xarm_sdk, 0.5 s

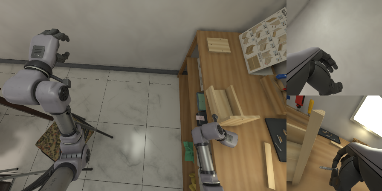R 302 -473 846, 7 -25 -96, -32 -92 22, 0, tips 15 38 108, 21 53 109, 5 45 65, -12 42 57, -28 39 52. L 582 294 1251, 74 4 -67, -67 9 -74, 36, tips 15 -22 124, 23 -72 125, 5 -72 126, -13 -72 122, -33 -73 110. Base. Head 0 66. Camera 220 0 1608, 41 0 -91, 0 -100 0
right.set_servo_cartesian([301.8, -472.6, 846.1, 167.4, -8.6, -17.4])
right.set_gripper_position(0)
right.move_thumb(15.5, 38.3, 107.5)
right.move_index(21.5, 53.5, 108.7)
right.move_middle(5.0, 44.7, 64.8)
right.move_ring(-11.7, 42.2, 57.2)
right.move_little(-27.6, 39.5, 52.2)
left.set_servo_cartesian([581.9, 294.4, 1251.0, -132.4, 5.1, -91.7])
left.set_gripper_position(316)
left.move_thumb(15.1, -21.5, 124.0)
left.move_index(22.7, -72.1, 125.3)
left.move_middle(5.0, -72.3, 125.6)
left.move_ring(-13.0, -72.3, 122.1)
left.move_little(-33.4, -72.7, 109.7)
base.move(0.0, 0.0, 0.0)
head.move(0.0, 65.9)

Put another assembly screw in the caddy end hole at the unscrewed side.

right.set_servo_cartesian([327.4, -472.5, 841.5, 167.4, -8.7, -17.3])
right.move_thumb(16.6, 41.2, 106.6)
right.move_index(21.5, 50.7, 107.1)
right.move_middle(5.0, 44.7, 64.7)
right.move_ring(-11.6, 42.2, 57.1)
right.move_little(-27.4, 39.5, 52.1)
left.set_servo_cartesian([581.8, 294.4, 1250.9, -132.4, 5.0, -91.8])
left.set_gripper_position(315)
left.move_thumb(14.9, -20.7, 124.0)
left.move_index(23.1, -72.1, 125.3)
left.move_middle(5.0, -72.1, 124.8)
left.move_ring(-13.1, -72.4, 122.1)
left.move_little(-33.2, -72.9, 109.7)
